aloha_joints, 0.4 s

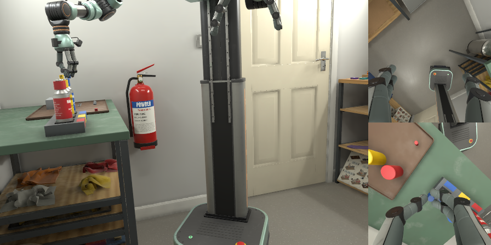R joints -12 61 99 61 -83 -71, 381 -501 1045, -1 2 -100, 20 98 2, 5, tips 0 -12 146, 12 9 147, -12 11 147. L joints 39 -1 76 -1 -115 90, 596 232 1133, 0 0 -100, 0 -100 0, 126, tips 0 75 145, 12 -74 147, -12 -74 147. Torso joints 943. Base. Camera 1331 357 1058, -91 -36 -20, -36 93 -6
[0.682, -0.010, 1.325, -0.009, -2.007, 1.573, 1.00, 0.000, 0.075, 0.145, 0.012, -0.074, 0.147, -0.012, -0.074, 0.147, -0.205, 1.073, 1.724, 1.066, -1.442, -1.236, 0.04, 0.000, -0.012, 0.146, 0.012, 0.009, 0.147, -0.012, 0.011, 0.147, 0.943, 0.000, 0.000, 0.000]

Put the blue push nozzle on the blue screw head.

[0.680, -0.011, 1.329, -0.010, -2.009, 1.573, 1.00, 0.000, 0.075, 0.145, 0.012, -0.074, 0.147, -0.012, -0.074, 0.147, 0.101, 0.820, 1.679, 0.855, -1.726, -1.271, 0.01, 0.000, -0.010, 0.145, 0.012, 0.008, 0.146, -0.012, 0.009, 0.146, 0.943, 0.000, 0.000, 0.000]
